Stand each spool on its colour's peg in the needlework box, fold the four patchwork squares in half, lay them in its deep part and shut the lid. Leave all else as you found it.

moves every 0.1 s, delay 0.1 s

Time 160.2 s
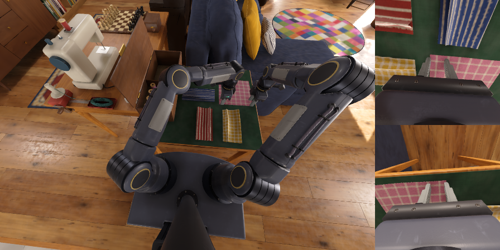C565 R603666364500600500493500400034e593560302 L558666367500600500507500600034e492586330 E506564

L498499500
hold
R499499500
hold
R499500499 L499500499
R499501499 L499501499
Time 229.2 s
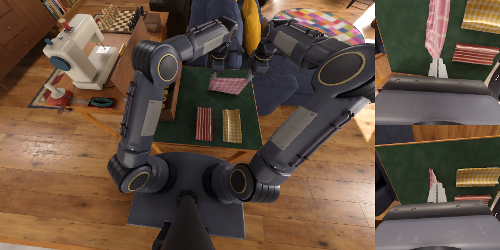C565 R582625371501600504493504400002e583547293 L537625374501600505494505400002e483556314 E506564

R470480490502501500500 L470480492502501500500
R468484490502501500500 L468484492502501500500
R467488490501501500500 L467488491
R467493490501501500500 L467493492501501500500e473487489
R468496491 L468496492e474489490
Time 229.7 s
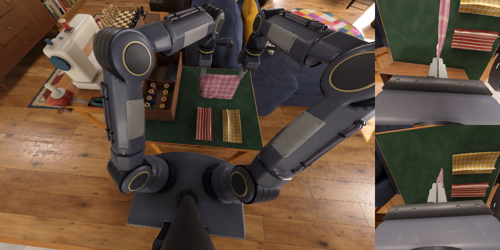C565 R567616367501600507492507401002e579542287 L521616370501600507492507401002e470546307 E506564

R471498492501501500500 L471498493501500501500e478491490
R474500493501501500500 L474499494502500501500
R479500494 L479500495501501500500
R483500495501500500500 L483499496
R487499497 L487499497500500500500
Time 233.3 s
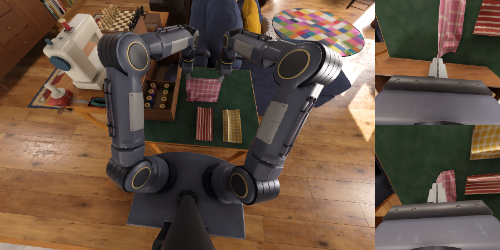C565 R551638383501600507490507401002e570553306 L506638387501600507490507401002e466554318 E506564

R501513514 L501513515
R501511512500500500500 L501511512500500500500
R501508509 L501509509
R500506506 L500506506
R500502503 L500502503500500500500
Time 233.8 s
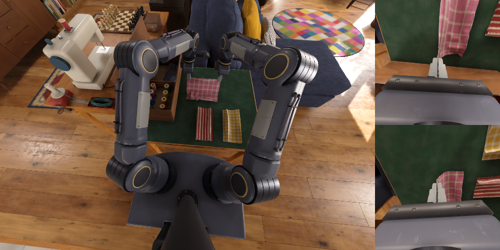C565 R551645389501600505490505401002e569561313 L506645394501600506490506401002e469562324 E506564

hold
hold
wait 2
R499501494 L499501494
R498503489499500500500 L498503489499500500500
R498505484 L498505483
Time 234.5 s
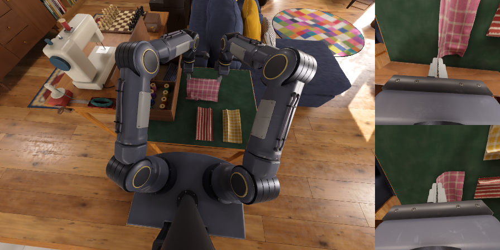C565 R551646389501600505490505401002e569562314 L506646393501600506490506401002e469563325 E506564

R498507480499500500500 L498507480498500500500
R498510477499500500500 L497510477
R497513476498500500500 L497513476498500500500
R497517476 L497517475498500501500
R498518478498500501500 L498518477
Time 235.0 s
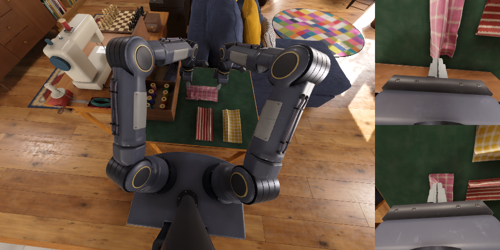C565 R550651379501600503490503401002e570558310 L505651383500600503490503401002e467558322 E506564

R498518479498500501500 L498519479498500500500e496500500
R498516482498501500500 L498517482e496502502
R499515488 L498516488e499504504
R499514494499500500500 L499514494499500500500
R500512499 L500511499
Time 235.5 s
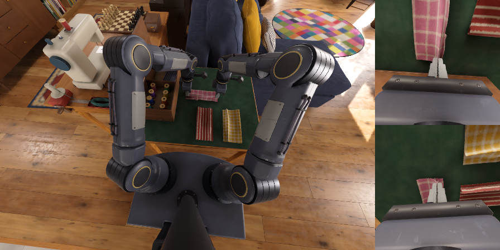C565 R550660371500600500489500401002e571557309 L504660375500600501490501401002e466557321 E506564

R500508501 L500508501
R500503501 L500503501
hold
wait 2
R500499499500500500524 L500499499500500500524
hold
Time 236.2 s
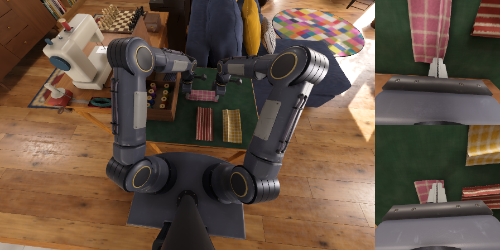C565 R549663371500600499489499401002e571559311 L504663375500600500490500401002e467559323 E506564

hold
hold
hold
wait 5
R500497500 L500497499
R500493500 L500493499
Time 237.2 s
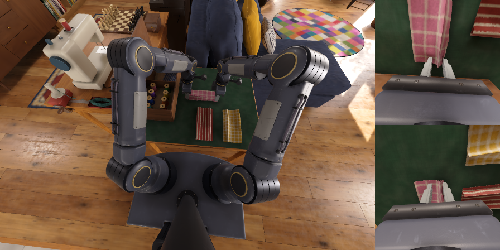C565 R550663371500600499489499401026e571559311 L504663375500600500490500401026e467559323 E506564

R499486500 L500486499
R499481499 L500481499
R500477499501499500500 L500477499
R500476499 L500477499
R500479499 L499479500
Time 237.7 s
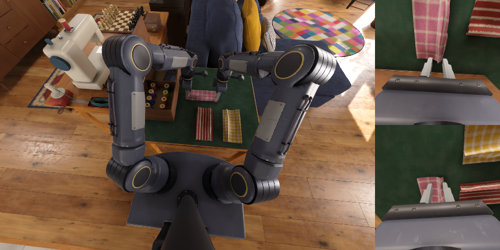C565 R550656371500600500490500401026e572556308 L504656375500600500490500401026e466556320 E506564

R499483500 L499483500
R500490500 L500489499
hold
L500499499
hold
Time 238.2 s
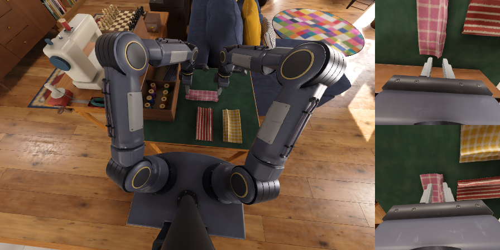C565 R550649371500600500490500400026e572553306 L504649375500600500490500401026e465554318 E506564

hold
hold
R506495497 L503499499500503500515
R514490496500501501500 L506499499500506500500
R525484494501501502500 L511499499500510500500
R531481492501501503500 L514499498500513500500
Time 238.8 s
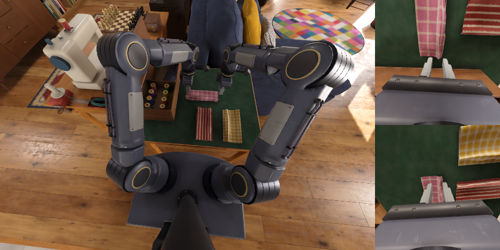C565 R553647370499600500490500401026e574552304 L506649375500600500484499401026e465554318 E506564

R538478490500501504500 L516498498501515500500
R543478489500501504500 L518498499501517500500
R545479489500501504500 L519499499500518500500
R547482488500501504500 L519499499500518500500
R547486488501502504500 L518498498500517500500
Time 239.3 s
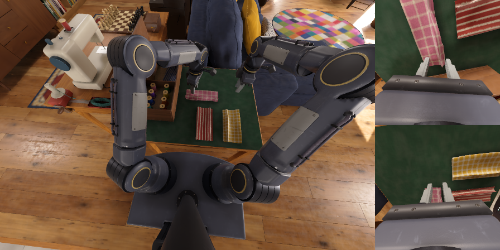C565 R574636366492600501488500401026e585548293 L515649375499600500456500410041e469557320 E506564

R548488487501502503500 L518498498500517500500
R547488487500501503500 L518499498500518500500
R547488488500501503500 L517500499500518499500
R549489488500501503500 L517500499500518499500
R547489488501501503500 L516500499500517500500
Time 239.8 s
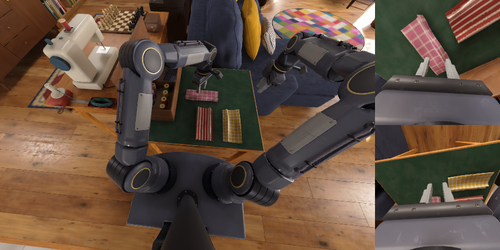C565 R599630360486599503485500401026e594547285 L524648374500600500430500428041e473560322 E506564

R546489488501501503500 L516500499500518500500e507511507
R542489488500502503500 L516501498500518500500
R535491490500501502500 L516502498500518500500
R528493492500501501500 L517503499500517500500
R522494493500501501500 L518504499500518500500
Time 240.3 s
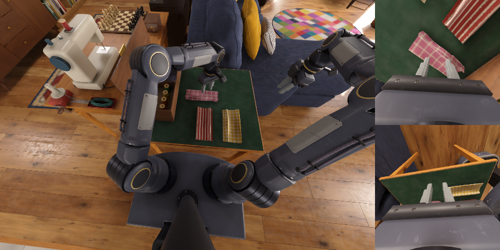C565 R621626354481598504483500401026e600550282 L533649374499600500411499454041e477565324 E506564

R515496495 L517506499500518501500
R507497498 L516506498500518501500
L515507499500518500500
R499499499 L514507499500517500500
L514508499500517500500
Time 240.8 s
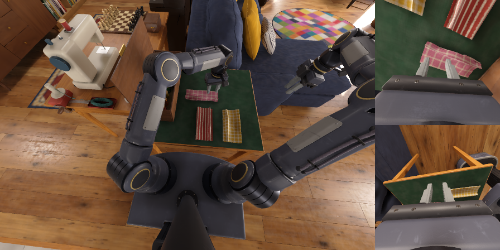C565 R626624353480598504482500402026e602552282 L542653374498600500401498484041e484571326 E506564

L512508499500516501500
L510510499500515501500
L507513499500510500500
L505516499
L502515499500501500500
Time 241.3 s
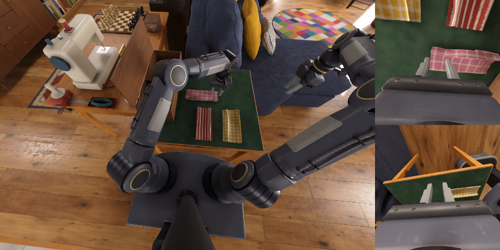C565 R626625353480598504482500402026e602552282 L548659374497600500400497508041e490578327 E506564

L500512499
L499507499
hold
hold
hold
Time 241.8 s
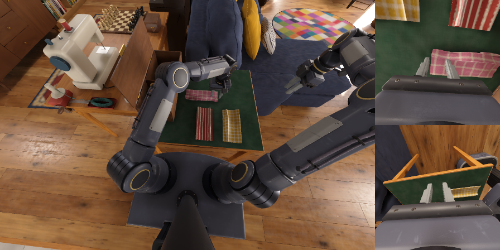C565 R626625353480598504482500402026e602552282 L548663374497600500400497509041e491580328 E506564

hold
hold
L498498500
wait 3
L499502499501500499500
L500505499
L499506499
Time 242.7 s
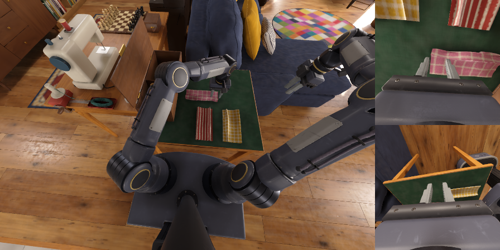C565 R626625353480598504482500402026e602552282 L548663374497600500400497509041e490580328 E506564

L499505499
L499503499
hold
hold
hold
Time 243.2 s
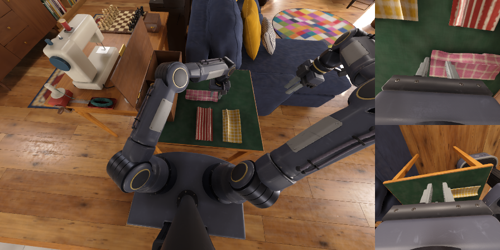C565 R626625353480598504482500402026e602552282 L548666374498600500400498509041e491581328 E506564

L499500499
L499502500
L499504500
L499504499
L499504499
R499499500 L499505499
L499505499500501500500
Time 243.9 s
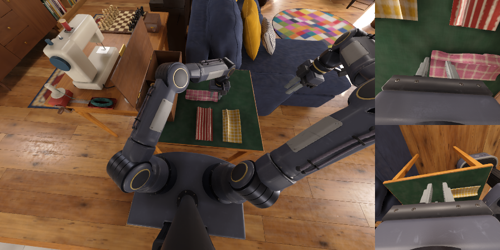C565 R626625353480598504482500402026e602552283 L548667374497600501400497508041e491581329 E506564

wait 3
L498505499
L497505499
L495505499
L493505499
L492505500
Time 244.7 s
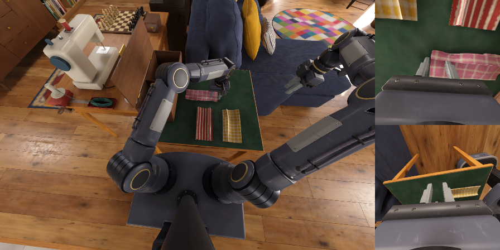C565 R626625353480598504482500402026e602552283 L548667374498600501400498509040e491581329 E506564

L491505500
L492505500
L492506499
L492506499
L491505499
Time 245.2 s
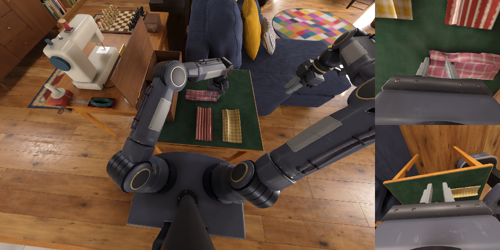C565 R626624353480598504482500402026e602552283 L546667375498600501400498509040e489580329 E506564

hold
hold
hold
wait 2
L496505499500500500493
L495505499
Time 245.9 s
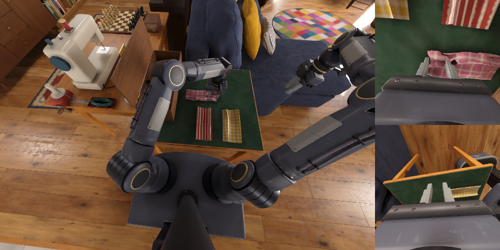C565 R626624353480598504482500402026e602552283 L544667375498600501400498509040e488579329 E506564

L494505499
hold
L497505499499500500493
hold
L499504499500500499493
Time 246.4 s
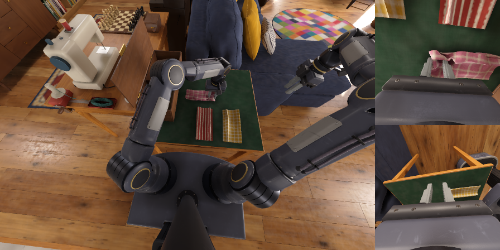C565 R626624353480598504482500402026e603552283 L543667375497600500400497509026e487579329 E506564

R499499499
L501504498500500499493
hold
L502504498500500499495
hold
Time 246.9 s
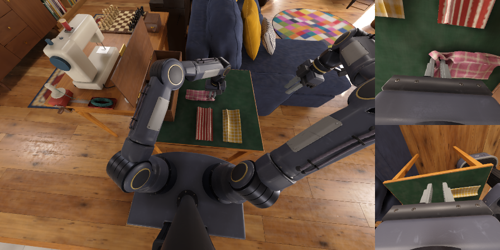C565 R627624353480598504482500402026e603552283 L542667375497600501400497509008e487579329 E506564

L502505498500500499497
hold
L501504498499501499497
hold
L500504498500500499500
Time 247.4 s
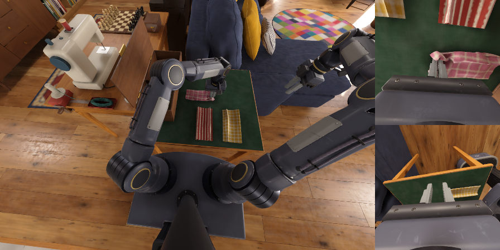C565 R627624353480598504482500402026e603552283 L543667375497600500400497509002e487579329 E506564

L500504498500500499504
hold
L501504498500500500500
hold
hold
